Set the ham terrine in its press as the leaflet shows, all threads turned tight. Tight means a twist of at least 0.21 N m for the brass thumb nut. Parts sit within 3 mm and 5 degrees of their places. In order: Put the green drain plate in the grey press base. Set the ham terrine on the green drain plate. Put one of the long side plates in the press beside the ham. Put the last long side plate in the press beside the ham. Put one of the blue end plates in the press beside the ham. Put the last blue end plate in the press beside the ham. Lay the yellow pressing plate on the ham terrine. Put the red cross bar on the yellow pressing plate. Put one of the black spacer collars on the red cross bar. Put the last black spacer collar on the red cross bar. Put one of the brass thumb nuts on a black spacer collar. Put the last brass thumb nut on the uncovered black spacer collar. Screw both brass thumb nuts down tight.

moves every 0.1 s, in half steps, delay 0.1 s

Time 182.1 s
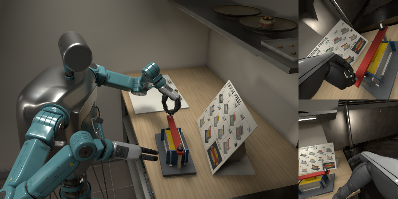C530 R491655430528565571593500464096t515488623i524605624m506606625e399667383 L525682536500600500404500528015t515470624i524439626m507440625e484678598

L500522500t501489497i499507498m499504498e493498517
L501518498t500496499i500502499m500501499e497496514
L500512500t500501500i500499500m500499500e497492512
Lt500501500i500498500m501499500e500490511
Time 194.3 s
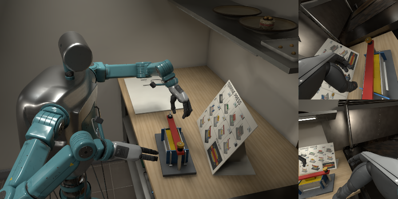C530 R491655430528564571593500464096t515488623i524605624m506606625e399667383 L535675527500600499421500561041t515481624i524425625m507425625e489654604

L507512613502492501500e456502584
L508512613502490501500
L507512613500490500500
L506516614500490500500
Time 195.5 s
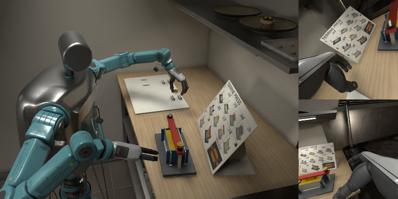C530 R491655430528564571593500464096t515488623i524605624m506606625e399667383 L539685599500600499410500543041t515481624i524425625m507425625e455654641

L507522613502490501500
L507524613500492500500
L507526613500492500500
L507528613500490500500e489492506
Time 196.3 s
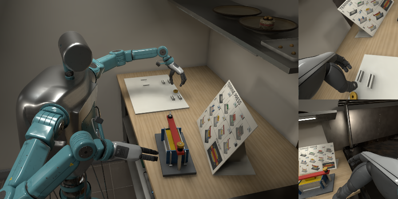C530 R491655430528564571593500464096t515488623i524605624m506606625e399667383 L541697647499600499405500531041t515481624i524425625m507425625e450654643

L504540575502494501500
L503536546503496499500
L502528522
L500516506
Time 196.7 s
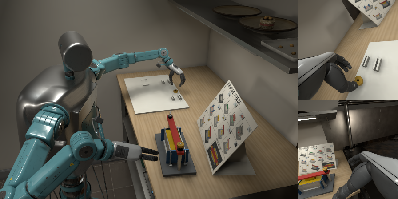C530 R491655430528565571593500464096t515488623i524605624m506606625e399667383 L542704658500600500404500528041t515481624i524425625m507425625e454657641

L500506500
L500500500
hold
L500502500
L500518500500498500500
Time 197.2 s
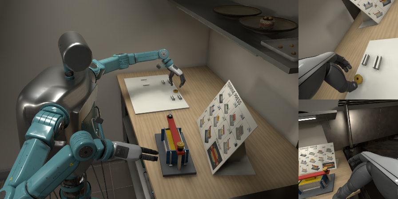C530 R491655430528565571593500464096t515488623i524605624m506606625e399667383 L542705658500600500404500528041t515481624i524425625m507425625e454657641

L500532500
L500538500
L500536500
L500530500
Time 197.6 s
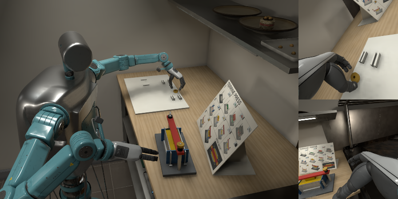C530 R491655430528565571593500464096t515488623i524605624m506606625e399667383 L542713658500600500404500527041t515481624i524425625m507425625e454660640

L501522498t500497500i500503500m500503500
L500516500t500495500i500505500m500505500
L500510500i500505500
Lt500496500i500505500m500505500
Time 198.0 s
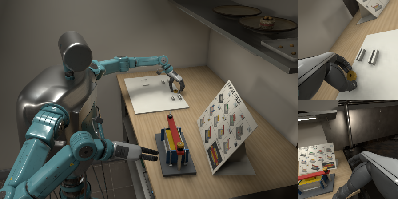C530 R491655430528565571593500464096t515488623i524605624m506606625e399667383 L542716658500600500404500527033t515477624i524429625m507429625e455661640

Lt500496500i500505500m500505500
Lt500496500i500505500m500505500
Lt500501500i500505500m500502500
Lt501497499i500501499
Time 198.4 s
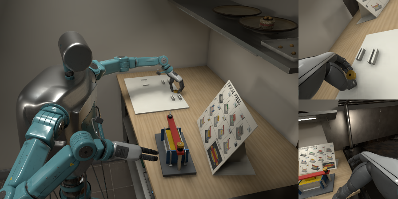C530 R491655430528565571593500464096t515488623i524605624m506606625e399667383 L542716658500600500404500527027t515476625i524434626m507433626e455661640

Lt501490498i499503499m499503499
Lt502485497i499504499m499506498
Lt501489498m500505498
L500498500t501490498i499506499m500506498
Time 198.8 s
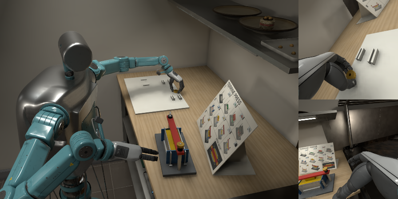C530 R491655430528565571593500464096t515488623i524605624m506606625e399667383 L542716658500600500404500527025t515473624i524433626m506434625e455661640

L499484497i499507498
L498466488t501489497
L495450464500502500500
L493440437500504500500t501487497m500506498
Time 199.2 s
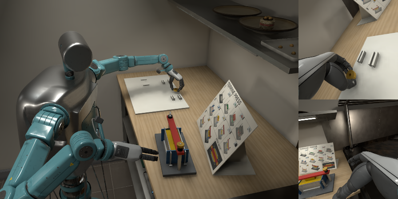C530 R491655430528565571593500464096t515488623i524605624m506606625e399667383 L542710655500600500404500528024t515474624i524434625m506434625e452658642

L488440418500506500500t501486496i499507498
L487444404500506500500t501485496i499508498m500507497
L485450397500506500500
L486452395498506499500
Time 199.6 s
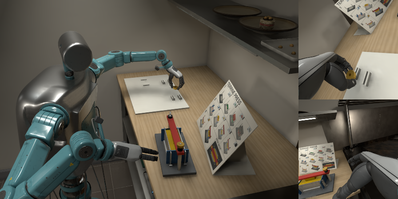C530 R491655430528565571593500464096t515488623i524605624m506606625e399667383 L539698635500600501405500532024t515473624i524434625m506434625e446653645

L486454395497508501500
L485456393497508501500e510492497
L485458393500506500500e515492495
L485460393500506500500
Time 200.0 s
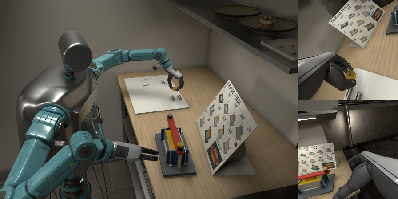C530 R491655430528565571593500464096t515488623i524605624m506606625e399667383 L536689613500600501407500536024t515473624i524434625m506434625e447652645

L486462391497508501500
L487464392497508501500
L486466391500506500500
L486466391500506500500
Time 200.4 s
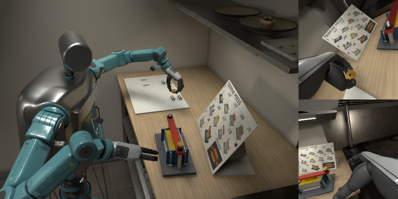C530 R491655430528565571593500464096t515488623i524605624m506606625e399667383 L533681589500600501409499541024t515473624i524434625m506434625e455653641

L486468391498508499500
L486472391498508499500
L484474390499508502500e562496452
L485476388499508502500
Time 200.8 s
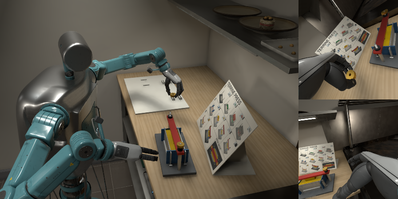C530 R491655430528565571593500464096t515488623i524605624m506606625e399667383 L529675566500600500411500546024t515473624i524434625m506434625e468654632

L485480388500506500500
L484486390500506500500
L486496400500506500500
L490508418498506499500
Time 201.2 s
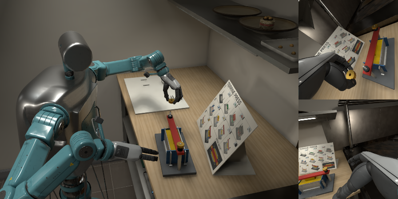C530 R491655430528565571593500464096t515488623i524605624m506606625e399667383 L526672543499600500413499550024t515473624i524434625m506434625e481653617

L492518449
L496522477
L499516493
hold
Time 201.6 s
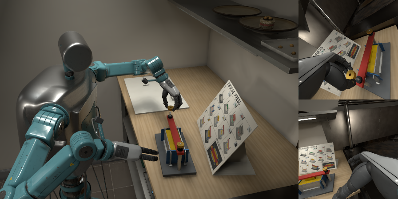C530 R491655430528565571593500464096t515488623i524605624m506606625e399667383 L525676536500600500414500551024t515473624i524434625m506434625e484656613

hold
hold
L499506504502502501500
L496510505
L497512503
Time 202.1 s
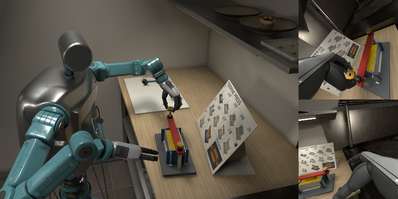C530 R491655430528565571593500464096t515488623i524605624m506606625e399667383 L525677536499600500414499552024t515473624i524434625m506434625e483656613

L499510502501500498500
L500510500
L500510500
hold
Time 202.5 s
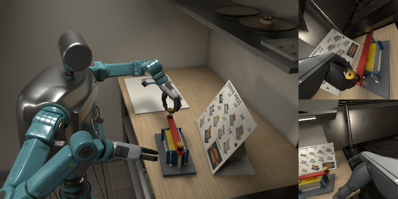C530 R491655430528564571593500464096t515488623i524605624m506606625e399667383 L525679536500600501414500552024t515473624i524434625m506434625e483657614

hold
hold
R501498503500498496500t500502501i500494501m500497500 L500506500
R502494505498496488500t500508501i500489501m500492500 L500512500
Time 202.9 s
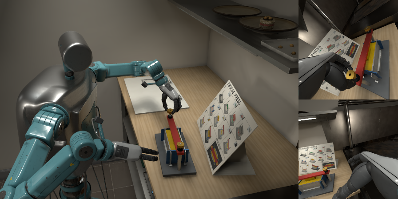C530 R491655430528564571593499464096t515488623i524603625m506606625e399667383 L525680536500600501414500552024t515473624i524434625m506434625e483658614

R504494506497490481500t500512501i500486500m500488500 L499514502
R504496506494486478500t500513501i500488500m500488500 L499512502t501489498i498506499m500505499
R506498507491484475500i500488500m500488500 L500508500t500497499i499502499m500502499
R508498507488480471500i500487500m500488500 L500504500t500501500i500500499m500500499
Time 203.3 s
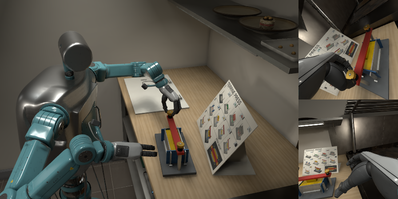C530 R493654432531563571595483474070t515503626i524586625m506591625e399672384 L525682536500600501414500552025t515474624i524433626m506434625e482659614

R507500509487478473500t500503498i500488500m500488500 L499502502t500502500i500499500m500499500
R507500509484480476500t500508499i500495500m500488500 L499502502500492500500t500502500i500499500m500499500
R509500510483480478500t500510500i500497500m500495500 L499502502500456500500t500502500i500498500m500498500e513490484
R511500511481478477500t500511500i500498500m500495500 L500500500500414500500t500503500i500497500m500497500
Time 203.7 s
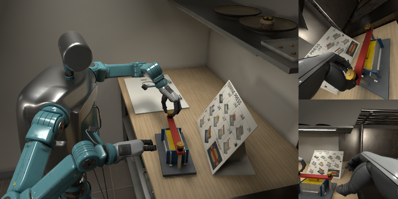C530 R494654434532565569593463491051t515510624i524576625m506577625e400675385 L525683537500600501408500540030t515476624i525431625m506432625e483658613

R512502513478478480500t500501500i500497500m500498500 L501498498500394500500m500497500e539478429
R512502513477480482500t500505499i500496499m500495499 L500498496500390500500i500498500e539450423
R513502516477480482500t500503500i500501500m500499500 L501500498501388498500e536422422
R515502517476480484500i500499500m500499500e518466488 L500500500501388498500m500499500e526396420
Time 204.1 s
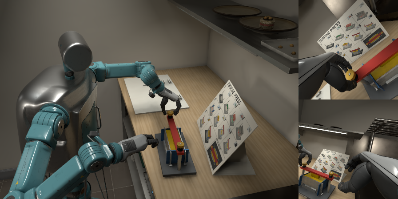C530 R497655437532571562586451513041t515517624i524573625m506573625e404672384 L525683536499600500407499463034t514478624i524428625m506429625e491649598

R516504519476478486500t500508499i499497500m500497499e519454484 L500498500501388498500i499500500e511386418
R516504519473478487500t500501500i499500500m501500500e521448485 L501496503501388498500e502398415
R517504522472480489500t499500500i500502500m500502500e525444486 L501498503501388498500e496424414
R518504520474480490500t500498501 L500500500501396498500e494450424
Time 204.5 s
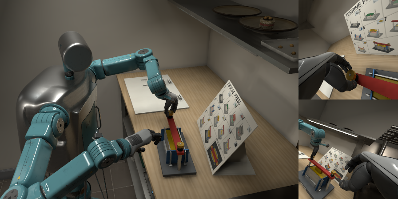C530 R500656440529580552577448536038t515520624i523573625m507573625e408661381 L525683537500600501464501407035t514478624i524428625m506428625e492628580

R520504521473480491500t500499500 L501500498500434500500e495474453
R521504523473480493500 L501500498498476499500t501500500
R522504526473478493500
R522506526472478495500 L499500502
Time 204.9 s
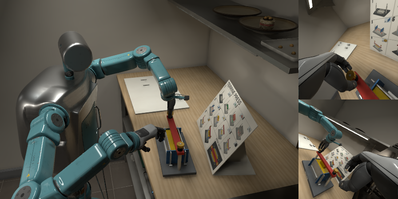C530 R504657445527588540567453557040t515519624i524574625m506574625e421663383 L525683537500600500493501400035t515478624i524428625m506428625e492625574

R522506526471478497500
R523506529473478498500
R525508529475476498500
R526508528475474498500
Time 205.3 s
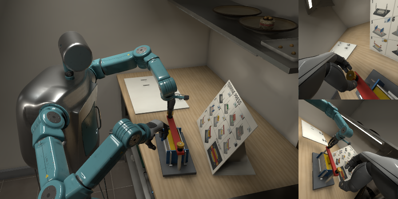C530 R509659450523594526555466576040t515519624i524574625m506574625e438664389 L525683537500600500492500400035t515479624i524428625m506428625e492625574

R526508528476474501500
R525510529476474501500
R527510530478472502500
R527510530480472503500
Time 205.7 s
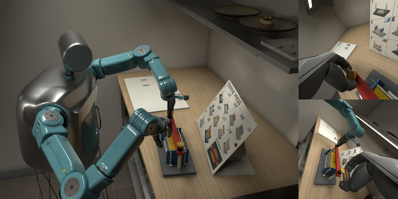C530 R515661455518597513538481591040t515519624i524574625m506574625e452662397 L525683537500600500492500400035t515479624i524428625m506428625e492625574

R527512530481470505500
R527512530483470506500
R529512531485468505500
R529514531487468506500
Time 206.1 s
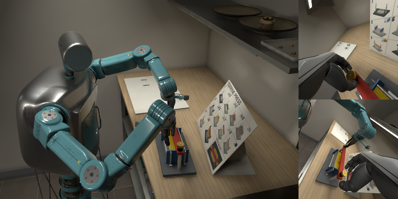C530 R520664462513599504517494598040t515519624i524574625m506574625e463658407 L525683537500600500492500400035t515479624i524428625m506428625e492625575

R527516530489468506500
R527518528491466507500
R529520529493466508500
R529520529494466509500
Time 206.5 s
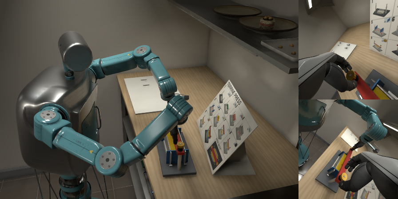C530 R526668468507600499492501600040t515519624i524574625m506574625e473654420 L525683537500600500492500400035t515479624i524428625m506428625e492625574

R526522528497468507500
R523526524500472506500
R520532519502476505500
R516536515502482505500
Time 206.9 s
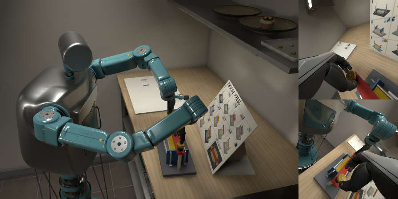C530 R531673473501600500470501595040t515519624i524574625m506574625e478650433 L525683537500600500492500400035t515479624i524428625m506428625e492625574

R509538510501490503500
R503538503t500503500i500498500m500498500 Lt500498500i500503500m500503500
R500530500t500505500i500496500m500496500 Lt500496500i500505500m500505500
R501520498i500496500m500496500 Lt500496500i500505500m500505500
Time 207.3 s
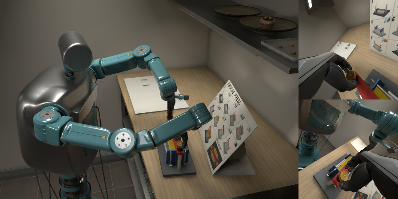C530 R532681474500600500466500594036t515521624i524572625m506573625e479652436 L525683536500600500492500400032t515477624i524431625m506431625e492625575

Rt500504500i500496500m500496500 L500500500t500501500i500505500m500505500
Rt500503500i500496500m500496500 Li500505500m500505500
R500500500t500503500i500496500m500496500 Li500505500m500505500
Rt500499500i500496500m500496500 Lt500497500i500501500m500501500
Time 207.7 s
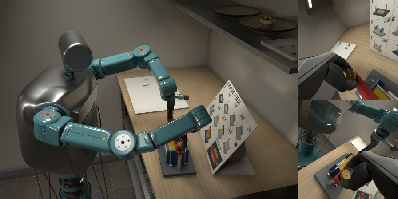C530 R532682474500600500466500594028t515525624i524567625m506567625e479653435 L525683537500600500492500400028t515479624i524436626m506436626e492625574

R500500500500506500500i500501500m500496500 L501500498500506500500t500491499i500503499m500503499
R500500500500542500500t500502500i500499500m501500500 L501500498500542500500t501486497i499505498m500505497e487462512
R501500498500580500500t500509498i500497499m500498499e466544419 L500500500500580500500t501486497i499507498m500506497e481448537
R499500497500602500500t501514497i499494498m500496498 L498500499502602501500t501485497i499508498m499508497
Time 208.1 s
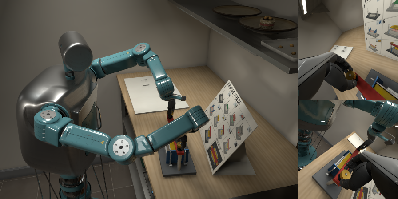C530 R532682474500600500494500600027t514525624i524567625m507567625e475658427 L525683536501600500464501407025t516476624i524436625m507436625e490619578

R500500500500612500500t502514497i499493498m499493497 L500500500501610503500e483482579
R500500500502616501500i499492498m500492497 L499500502499614502500t500486497
R497500501503614499500 L497500501499614502500e472498601
R499500502503614499500m500493498 L497500501499614502500
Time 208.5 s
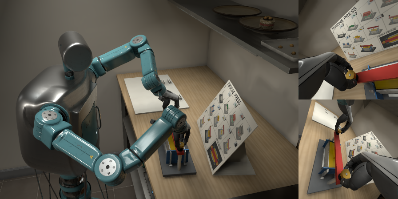C530 R532682474500600499570501572025t514527624i524566625m507566625e467664414 L525683536500600501407500464024t516475624i524436626m506436625e485617596

R499500502502614501500t503513497 L497500501499612502500
R499498502500610500500 L497502501499610502500e465530592
R499500502500606500500 L497502501499606502500
R499500502501600498500 L497500503499598502500t499488497i498510497
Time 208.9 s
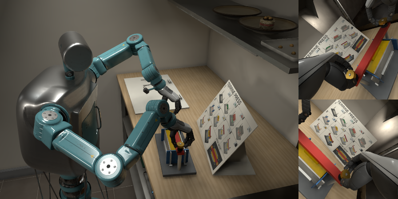C530 R532682474500600500600500500024t514526624i524566625m507565625e470663418 L525683536500600501409499542024t516474624i524435626m505435625e479622615

R499500504500592500500e534476555 L499502504499590502500
R499500504499588502500e534452550 L499502502499586502500
R501500503499586502500e531436551 L499500502499586502500e510554508
R500500504499586502500e527412552 L499500504499586502500e522574494
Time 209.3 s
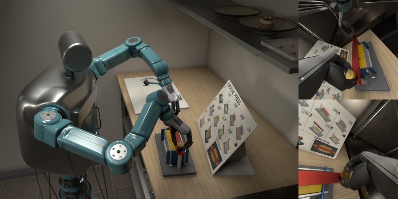C530 R532683474500600501579500439025t514526624i524566625m507565625e476655428 L525683536501600501454499589024t515474624i524435626m505435626e478630619

R500500504499592502500e521394560 L500502504499590504500
R499500502499604502500t505514497e516392579 L500502504500602504500
R499500502499612502500t503508498i499496499m500496498e510410599 L500502504501610503500t500493498i499506498m501505498
R502500501499616502500t500501500i500499500m500499500e504436614 L500502504501614503500t500499500i500501500m500501500
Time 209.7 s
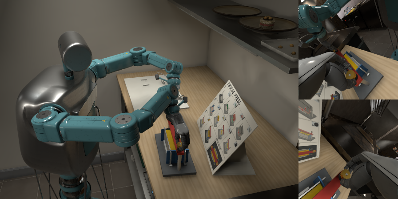C530 R532683474500600500519500402025t514526624i524566625m507565625e480634444 L525683536501600501524499597024t515474624i524435626m506435626e486640610

R501498503500582500500t499499500i500501500m500501500e497452589 L499500504501582503500t500501500i500499500m500499500
R503496503501500498500t500499500i500502500m500502500e489444517 L499500504501498503500t500502500i500499500m500499500
R501496503501426498500t501499500i500502500m500502500e481442451 L499500504502426501500t500502500i500498500m500499500
R497498501500394500500t500498500i500503500m500502500 L499500504500394500500t500503500i500498500m500498500
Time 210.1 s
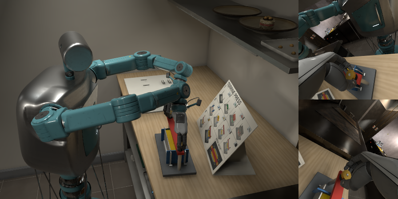C530 R532682474500600500510500400029t514524624i524568625m507568625e478623450 L525683537501600501533498594029t515476624i525432626m506431626e487640608

R498500499500392500500t500497500i500503500m500503500 L502500501497388501500t500504500i499494499m500495499
R500500500500400500500m500503500 L503500499497396501500t500502500e459464555
R499500502500408500500t501499500i500502500 L498498499497406501500
R497498501500412500500 L498498499498412499500i500499500m501500500
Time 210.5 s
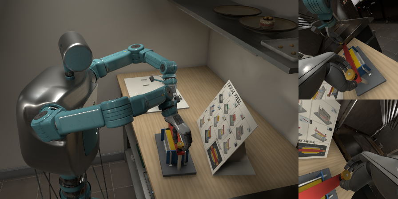C530 R532682474501600500575499433035t514521624i524571625m507572625e473618432 L525683537500600501460499592037t515479624i524426625m506427625e479634620

R498500499499414502500t501500500 L500500500498412499500i500501500
R501500498499412502500 L501500498498410499500e500458485
R500502500502406501500e466520428 L501500498500404500500
R500500500502402501500 L501498498500400500500
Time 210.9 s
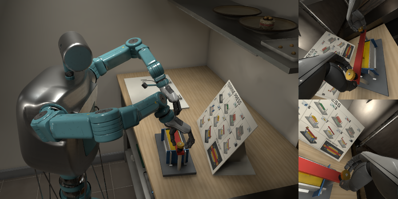C530 R532682474500600500600500494035t515521624i524572625m507572625e466621416 L524683537500600501412499548037t515479624i524427625m507427625e479626617

R501500498500404500500 L503498499498402499500
R501502498500410500500 L502500501498408499500
R502500501502416501500 L502500501501414498500e528478425
R502500501500416500500 L500500500501416498500
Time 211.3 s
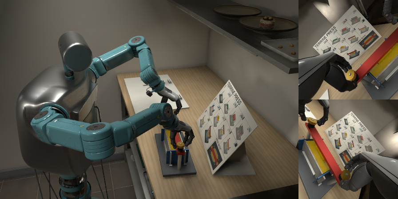C530 R532682474500600500582500557035t515521624i524572625m507572625e463629408 L525683537500600500402500482037t515479624i524427625m507427625e485621603

R500500500500414500500e516566502 L501500498500416500500
R500500500500410500500e529580520 L501502498500410500500
R501502498500402500500 L500502500500402500500e512482410
R501502498498394499500t501505500i500496500m500496500 L500502500500396500500t500496500i500504500m500505500e500468408
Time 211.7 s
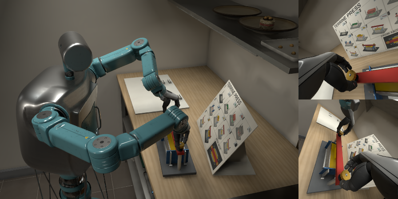C530 R532682474499600500530500595035t515521624i524572625m507572625e468642412 L525683537500600500434500425037t515479624i524427625m507427625e489619586

R499500502499394497500m500495500 L500498500501396498500t500495500
R499500502500404500500t500505500i500496500m500495500 L500498500501406498500i500504500m500505500e503504432
R502502501500442500500t500501500i500496500m500495500 L500500500500444500500t500501500i500504500m500505500
R501500503498478499500t500499500i500496500m499500500 L502500501500480500500i500504500m500505500
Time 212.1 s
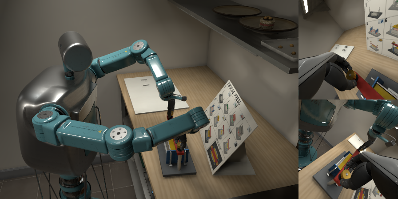C530 R532683474499600501468498595027t516525625i524567625m507567625e478643430 L525683536500600501491501400029t514477624i524432625m507433626e489617572

Ri500498500m500501500 Li500504500m500503500
Rt500507499i499499500m500497499 Li500504500m500500499
R501500498t500514497i499498499m500494498 Li500504500
Rt500511498m500496499 Lt501494499i500501500m500504499
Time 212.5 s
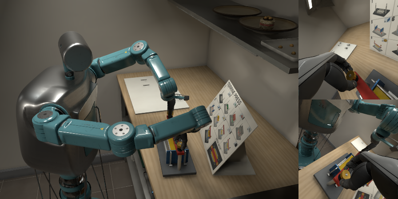C530 R532682474500600500466500594026t516525625i524566625m506566625e478643431 L525683537500600501492501400028t514478624i524436626m507434625e489618572

Rt500508498 Lt501489498i499503499m499507499
Rt500509498 Lt501489498m499507498
Rt500510497i499496499m500495498 Li499504498
Lt501489498i499505499m500507498
Rt500511497
Lt501488498i500505499
R500500500500526500500m500494498 L500502500500526500500
R502500501500568500500 L500502500500566500500m500507497
